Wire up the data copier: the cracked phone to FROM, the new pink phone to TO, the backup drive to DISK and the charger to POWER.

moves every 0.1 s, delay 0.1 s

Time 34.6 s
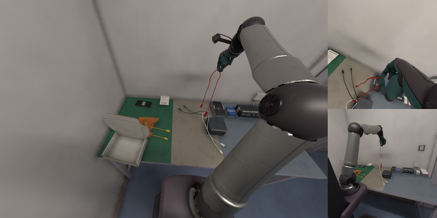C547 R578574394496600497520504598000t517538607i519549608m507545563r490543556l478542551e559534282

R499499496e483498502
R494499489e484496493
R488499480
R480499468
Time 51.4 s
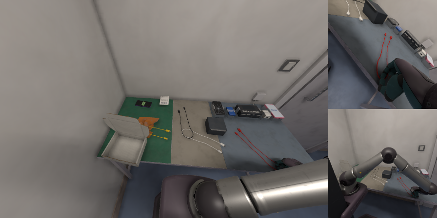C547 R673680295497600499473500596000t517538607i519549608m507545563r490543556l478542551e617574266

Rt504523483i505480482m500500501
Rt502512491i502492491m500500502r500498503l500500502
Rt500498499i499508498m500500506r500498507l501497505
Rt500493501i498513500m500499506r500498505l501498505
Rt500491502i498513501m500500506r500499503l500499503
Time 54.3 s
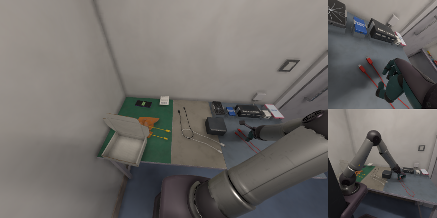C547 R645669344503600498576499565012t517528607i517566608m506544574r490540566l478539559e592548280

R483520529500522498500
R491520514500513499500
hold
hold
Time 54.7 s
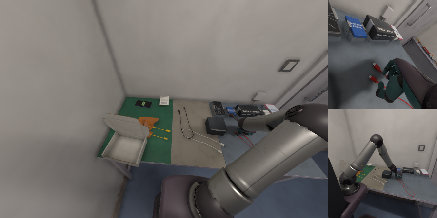C547 R640675353504600497589498546012t517528607i517566608m506544574r490540566l478539559e593553289

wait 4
R500500499
hold
hold
hold
R500500499t500501499i500499499
R500502498t501507497i501494497m500500498r500500499l501500499
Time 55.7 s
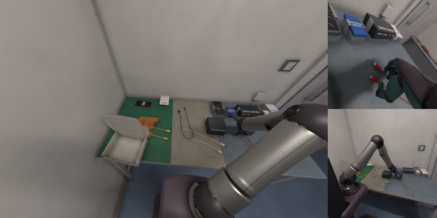C547 R640676353504600497589498545012t517528607i518566608m506544574r490540566l478539559e593554290

R500504497t500502499i500498499m501500500r499500500l501500500
R500505496t500508497i501493497m500500498r500500498l501500499
R500506496t500497502i500501502m500500499r500500499
R500506496t500501500i500498500m499500500l500500501
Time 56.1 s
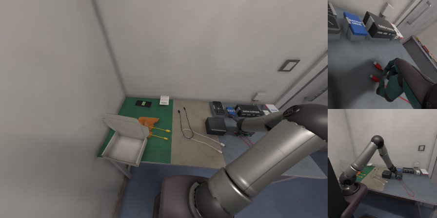C547 R640677353504600497589498545003t518534604i518561605m506543573r490540565l479539559e594555290

R500507496t500497502i499503502m500500502r500500501
R500506496
R500506497
R500506498
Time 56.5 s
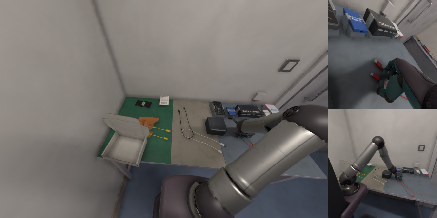C547 R641679352504600497589498545007t518532606i518563608m506543574r490540566l479539560e595556291

R500506499
R500506499
R500506499
R499506499
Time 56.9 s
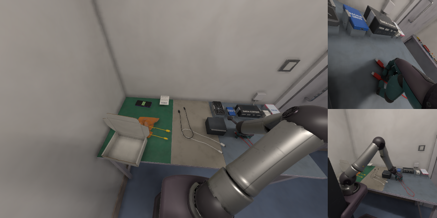C547 R641681351504600497589498545007t518531606i518563607m506543574r490540566l479539560e596557291

R499499499
Ri500500501
Rt500499501
hold
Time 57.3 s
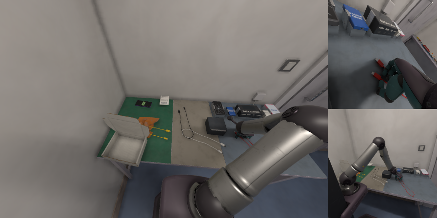C547 R641681351504600497589498545007t518531606i518563607m506543574r490540566l479539560e596558292

hold
hold
Rt500505500i501495500
hold
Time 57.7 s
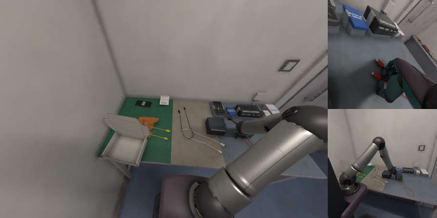C547 R641681351504600497589498545006t518531606i518563608m506543574r490540566l479539560e596557292

Ri500495500
R500500499i500495500
R500501499i500495500
Rt500501500i501495500
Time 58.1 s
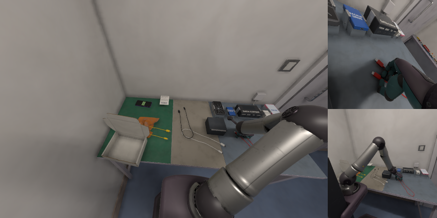C547 R641681351504600497589498545000t518536606i518557608m506543574r490540566l479539560e596557292

R499500499t500502500i501495500
Rt500503500
Rt500503500
R499501499t500504498i500496498m500500499l500500499
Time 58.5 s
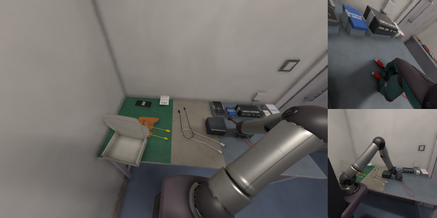C547 R641681351504600497589498545000t518537607i519553608m506543574r490540566l479539560e596557292

Rm500500498r500500499
Ri501495498r500500498l500500498
Rm500500498
hold
hold
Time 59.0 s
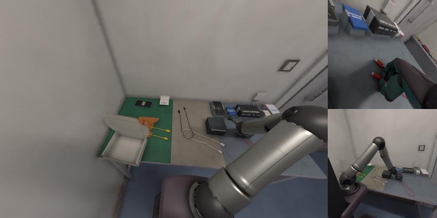C547 R641681351504600497589498545000t517538606i520552608m506543572r490540564l478539558e596558292

R498493500
R496485500499502500500
R492473500499508500500
R485463500500514499500
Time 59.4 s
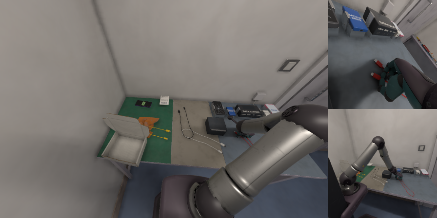C547 R640679351504600497590498544000t517537606i520552608m506543571r490540564l478539558e595556291

R476453501500522499500
R466448501499528500500
R454455502499532500500
R445467502499532501500
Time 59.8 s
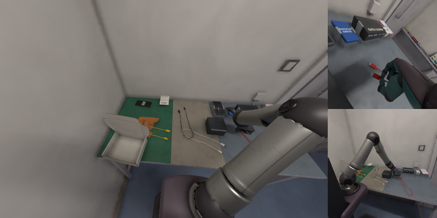C547 R633665352504600496598497521000t517537606i520552608m506543571r490540564l478539558e586549290

R446481501499528500500
R454490501499522500500
R471495499499514500500
R485498499
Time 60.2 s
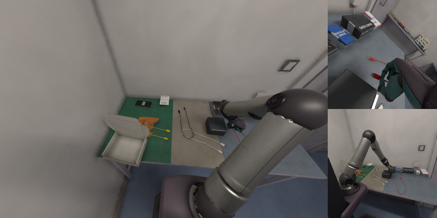C547 R617658353503600494600497492000t517537606i520552608m506543571r490540564l478539558e578545292

hold
hold
hold
R501500510500501500500
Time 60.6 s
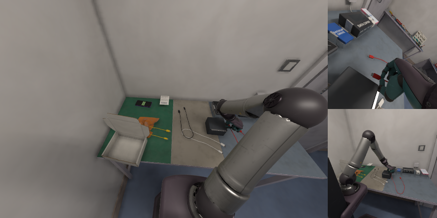C547 R615658353502600494599497488000t517537606i520552608m506543571r490540564l478539558e576545294

R502500521500502500500
R503500534500503500500
R504500543500503500500
R505500549501504500500
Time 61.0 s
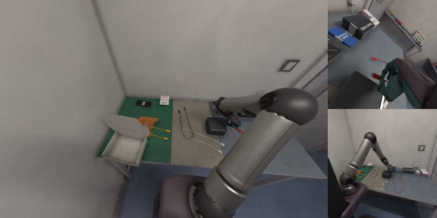C547 R616658360502600493599497485000t517537606i520552608m506543571r490540564l478539558e578548297

R505501551501504500500
R505504547501504500500
R505507540
R503514527500502500500
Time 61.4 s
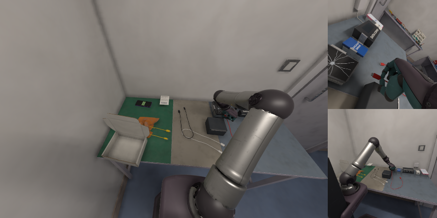C547 R617659376501600494598497481000t517537606i520552608m506543571r490540564l478539558e580557307

R502521516
R501524507
R500523504
R500520502
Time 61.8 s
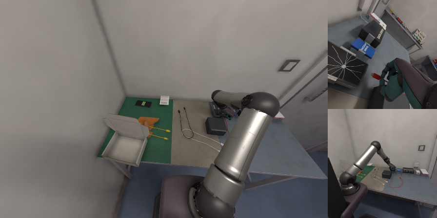C547 R618665381501600493598498480000t517537606i520552608m506543571r490540564l478539558e581564314

R500517501
R500512500
R500506499
hold
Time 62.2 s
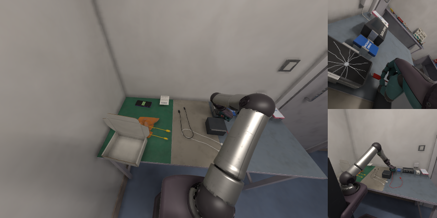C547 R618670382501600494598497480000t517537606i520552608m506543571r490540563l478539558e582568316

R499502499
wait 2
R500501500499498503500
R501500500498496506500
R502500500497495508500
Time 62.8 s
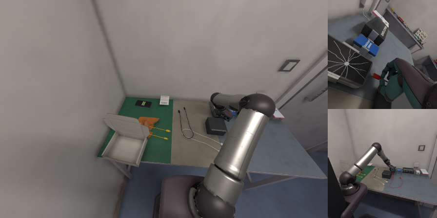C547 R618670382500600493598499481000t517537606i520552608m506543571r490540563l478539558e582568316

R502499500497495508500
R501497500498497506500
hold
hold
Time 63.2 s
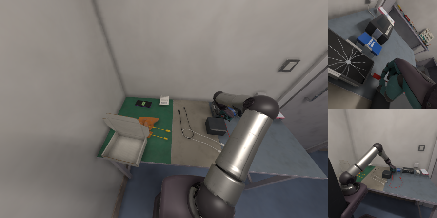C547 R618670382492599490599506485000t517537606i520552608m506543571r490540564l478539558e585569315

hold
hold
R500500501
R500500503
R500501504
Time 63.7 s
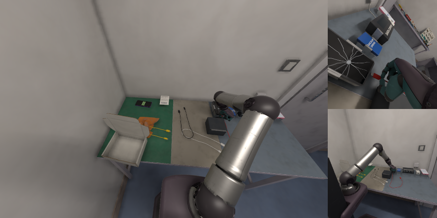C547 R618670383491599490599507486000t517537606i520552608m506543571r490540564l478539558e586569315

R500501504
R501502502
R501502501
R501503500t501505498i500495497m500500499r500501499l501500499
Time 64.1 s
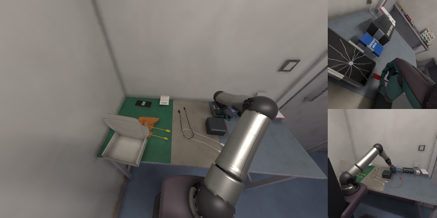C547 R619671384491599489599507486000t517537606i520552608m506543571r490540564l478539558e586570316

R501503501t501506497
R500502501t502507497i501494496
R499500502
R497498503t502508496i502492495m500500499r500500499l500501499
